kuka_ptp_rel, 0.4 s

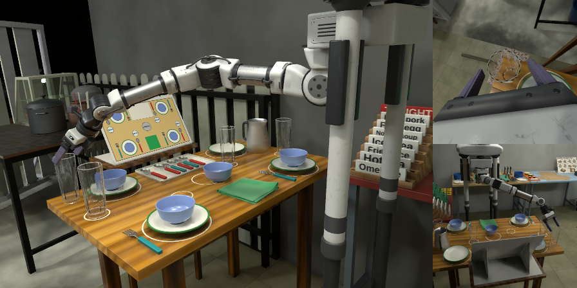R joints -11 98 -115 57 -103 40 51, 906 478 905, 59 37 -72, 52 -85 -1, 93. Torso joints 634. Base. Camera -231 838 1216, 71 -65 -27, -68 -73 -5

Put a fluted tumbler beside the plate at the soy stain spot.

PTP_REL {A1 -4.11, A2 -4.95, A3 0.74, A4 -10.08, A5 2.21, A6 -1.76, A7 -6.47}
